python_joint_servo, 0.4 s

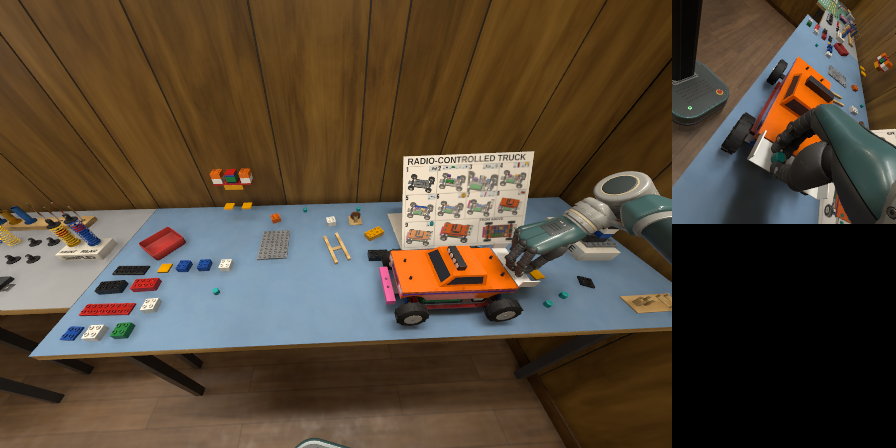R joints 80 55 -74 56 118 -103 -98, 541 -352 954, -5 2 -100, -25 97 3, 9, tips 15 33 125, 24 57 126, 6 57 126, -10 43 56, -22 42 51. Torso joints 667. Base. Camera 135 12 1395, 72 16 -67, 21 -98 0
arm.servo_j([1.388, 0.956, -1.288, 0.982, 2.068, -1.799, -1.708])
arm.gripper.move(0.009)
arm.move_thumb(0.015, 0.033, 0.125)
arm.move_index(0.024, 0.057, 0.126)
arm.move_middle(0.006, 0.057, 0.126)
arm.move_ring(-0.010, 0.043, 0.056)
arm.move_little(-0.022, 0.042, 0.051)
torso.move(0.667)
base.move(0.000, 0.000, 0.000)

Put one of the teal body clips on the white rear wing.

arm.gripper.move(0.017)
arm.move_thumb(0.015, 0.029, 0.125)
arm.move_index(0.024, 0.063, 0.126)
arm.move_middle(0.006, 0.063, 0.126)
arm.move_ring(-0.010, 0.042, 0.058)
arm.move_little(-0.021, 0.041, 0.052)
